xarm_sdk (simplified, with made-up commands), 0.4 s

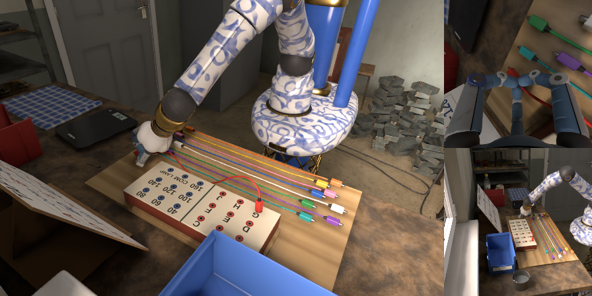R 522 -257 34, -3 -60 -80, 4 80 -60, 3, tips 0 -8 130, 9 3 131, -9 4 131. Base. Camera 968 264 521, -71 -41 -58, -52 85 3
arm.set_servo_cartesian([521.7, -256.9, 34.2, -142.9, 0.0, 177.5])
arm.set_gripper_position(16)
arm.move_thumb(0.0, -8.3, 130.0)
arm.move_index(9.4, 3.5, 131.3)
arm.move_middle(-9.0, 3.6, 131.1)
base.move(0.0, 0.0, 0.0)

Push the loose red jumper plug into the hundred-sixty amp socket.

arm.set_servo_cartesian([521.6, -256.9, 42.3, -142.8, 0.0, 177.5])
arm.set_gripper_position(0)
arm.move_thumb(0.0, -4.2, 128.4)
arm.move_index(-0.1, -0.1, 125.9)
arm.move_middle(0.6, -0.4, 125.7)
base.move(0.1, 0.2, 0.0)
